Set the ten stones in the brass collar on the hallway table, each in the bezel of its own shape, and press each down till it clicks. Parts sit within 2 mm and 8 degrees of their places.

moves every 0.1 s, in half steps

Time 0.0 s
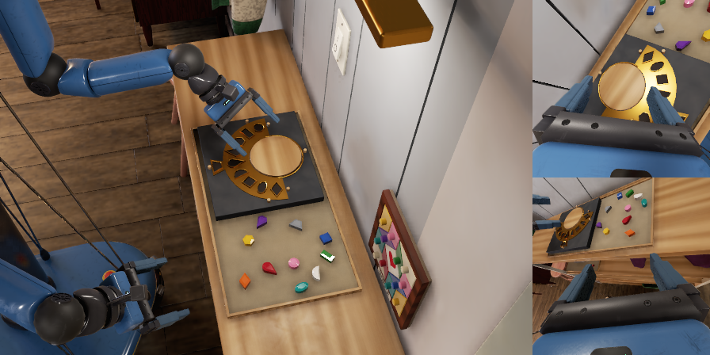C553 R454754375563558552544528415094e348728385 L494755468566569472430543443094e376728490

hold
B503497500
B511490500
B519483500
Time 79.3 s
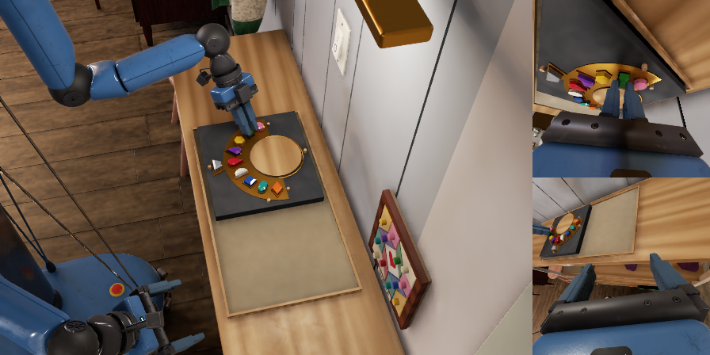C553 R461754364563558552544528415094e356728374 L487768484534588466571500570012e391727482

L499516498
L497520499
L498522501
hold
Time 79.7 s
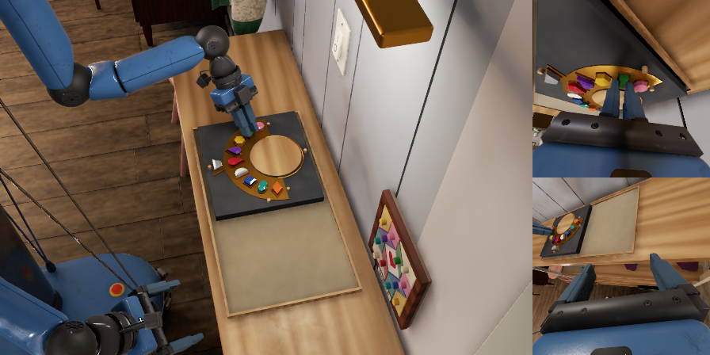C553 R461754363564557552544528415094e356728374 L487769484535587465571499570012e391727482

L498514501
L498504501
L497502499
hold
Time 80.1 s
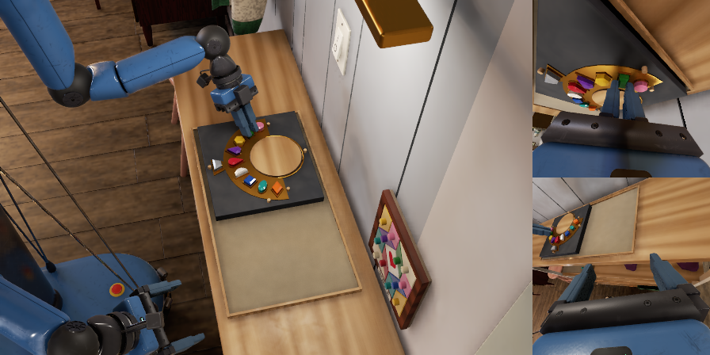C553 R462754364563558552544528415094e356728374 L487769484534587465571500570012e391727482

hold
hold
hold
L500502500
L500502500500500500510
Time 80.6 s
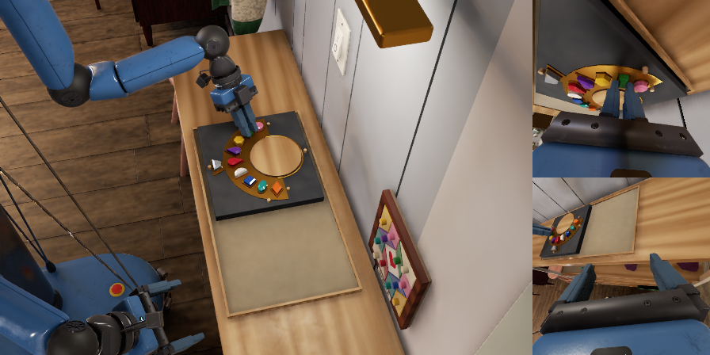C553 R461754364563558552544528415094e356728374 L487769484534587466571500570012e391727482

L500502500500500500507
hold
hold
L500498500
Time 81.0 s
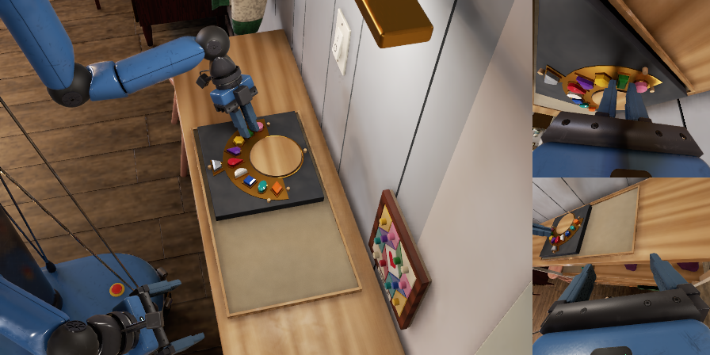C553 R461754364563558552544528415094e356728374 L487769484534587466571500570019e391727482

L500488500
L498474501500498500500
L491456499500494500500
L482442499500486500500
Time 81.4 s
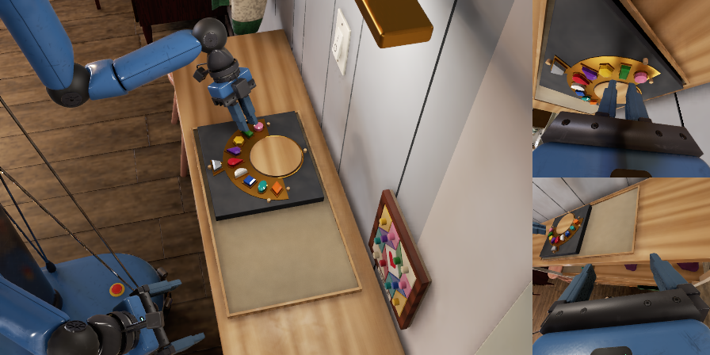C553 R462754364563558552544528415094e356728374 L486762484536587467569500573019e390727482

L470444500500478500500
L460452502500470500500
L455462501500468500500
L455470501500468500500
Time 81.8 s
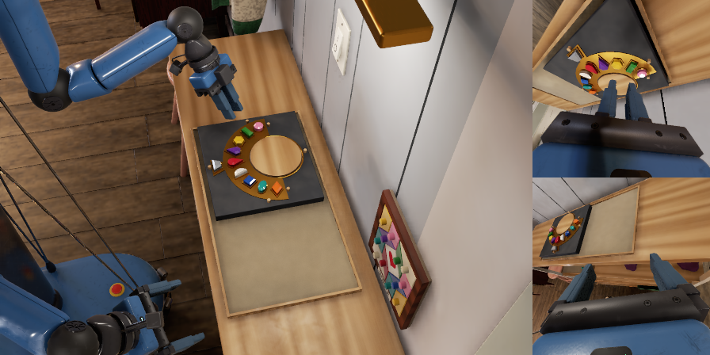C553 R461754364563558552544528415094e356728374 L478753485541587474554499584019e381728479

L461476501500470500500
L470480500498476501500
L478486498499484503500
L487492501501490502500
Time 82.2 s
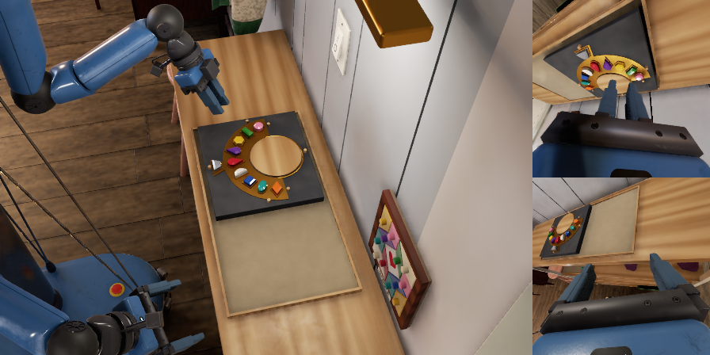C553 R461754364563558552544528415094e356728374 L471748484545588483536500593019e373727477

L496496500
hold
L500500500
hold
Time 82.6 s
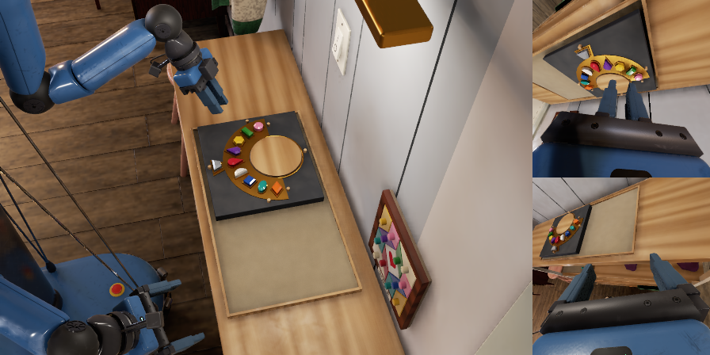C553 R461754364563558552544528415094e356728374 L471748484545588483535500594019e372727477

hold
hold
hold
hold
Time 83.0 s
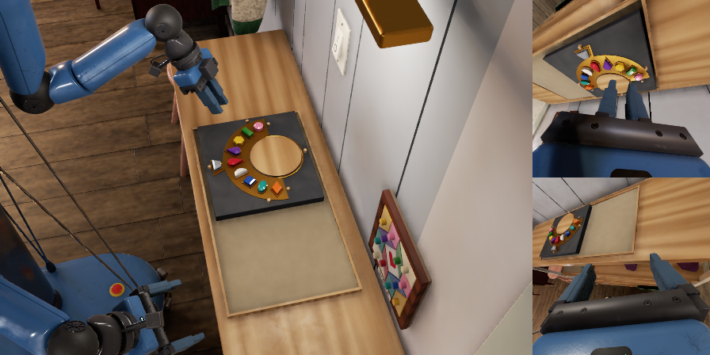C553 R461754364563558552544528415094e356728374 L471748484545588483535500594019e373727477

done
